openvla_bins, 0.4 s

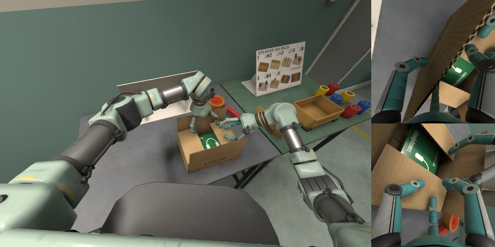R 188 32 698, -76 31 58, -16 -94 28, 43, tips 0 -28 146, 26 15 146, -26 15 146. L 80 -8 726, 13 57 81, 97 10 -23, 89, tips 0 76 146, 17 -10 147, -58 -25 148. Base. Head 3 50. Camera 686, 0 -64 -77

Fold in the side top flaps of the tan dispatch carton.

131 128 129 128 128 128 86 128 127 128 128 128 128 128 128 128 131 137 137 139 106 144 181 128 128 128 128 128 128 118 108 124 128 128 128 128 128
